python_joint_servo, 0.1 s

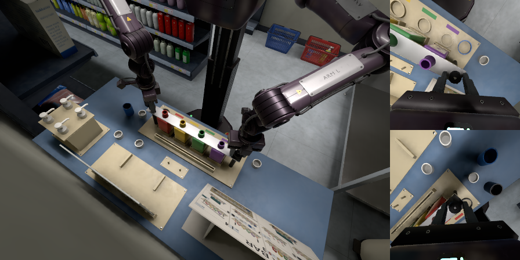R joints 101 16 -134 101 -47 3 -150, 430 -88 127, 0 0 -100, -62 -78 0, 38. L joints 69 64 -91 100 -71 -13 150, 429 321 127, 0 0 -100, -44 90 0, 38. Torso joints 892. Base. Camera 765 307 719, -48 -25 -84, -53 85 4
right.servo_j([1.763, 0.282, -2.345, 1.760, -0.829, 0.055, -2.615])
right.gripper.move(0.038)
left.servo_j([1.197, 1.111, -1.591, 1.744, -1.241, -0.227, 2.624])
left.gripper.move(0.038)
torso.move(0.892)
base.move(0.000, 0.000, 0.000)

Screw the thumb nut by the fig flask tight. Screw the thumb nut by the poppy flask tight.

right.servo_j([1.766, 0.277, -2.349, 1.760, -0.827, 0.059, -2.642])
right.gripper.move(0.000)
left.servo_j([1.193, 1.110, -1.586, 1.742, -1.244, -0.225, 2.655])
left.gripper.move(0.000)
